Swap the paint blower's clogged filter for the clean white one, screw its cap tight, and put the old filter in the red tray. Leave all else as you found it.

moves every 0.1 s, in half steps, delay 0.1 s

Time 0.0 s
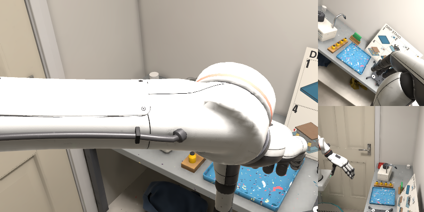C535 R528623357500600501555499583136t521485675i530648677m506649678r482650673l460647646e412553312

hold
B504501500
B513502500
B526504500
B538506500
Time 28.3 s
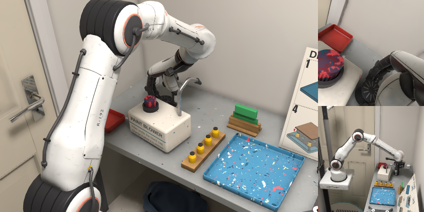C535 R493682514500600500427500569059t521525677i534605678m509605678r486560580l469559572e473571415

R498430492t500495500i500507500m500507500r500498505l501497507
R495414482t500499500m500503500r500498509l501498504
R485418458l501498507
R477434433r500499506l501499506
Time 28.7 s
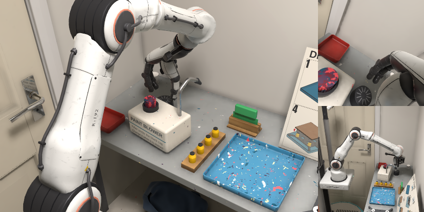C535 R492668511500600501427500569070t521520677i534612678m509612678r486558588l469557578e471567410

R471444418l501499506
R470452414r500500503l500500503
R472462420l500500501
R477470433
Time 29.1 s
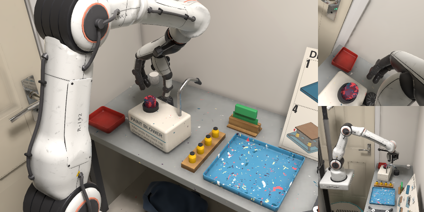C535 R486656494500600502427499569069t521521677i534612678m509612678r486557593l469556584e462558395

R483478453
R490486471
R494494485
hold
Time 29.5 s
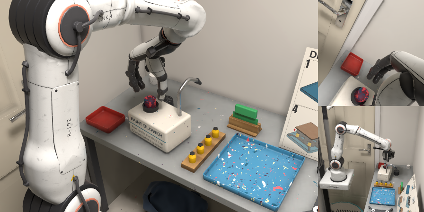C535 R483652485500600501427499569069t521521677i534612678m509612678r486557594l469556584e456555385

hold
hold
R501516497t500503500i500497500m500497500
R501532497t500508500i500491500m500491500
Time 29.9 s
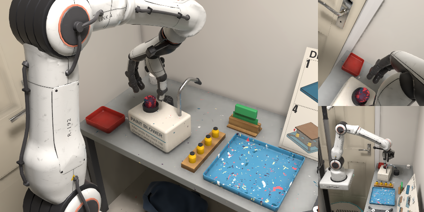C535 R483652485500600500427500569069t521521677i534612678m509612678r486557594l469556584e456555385

R501534497t500512500i500488500m500487500
R499524498t500511500i500488500m500487500
R499512498t500510500i500488500m500487500
Rt500509500i500489500m500494500
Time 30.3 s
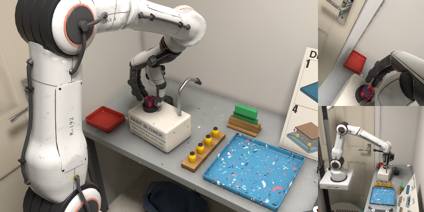C535 R483659485500600500427500569044t521533677i534599678m509598678r486557594l469556584e457555387

Rt500510500i500494500m500494500
Rt500501499m500497499
Rt501513496i499492498m499491497r500500497l501500498
Rt502524492i498486495m499486494r500500496l501501496
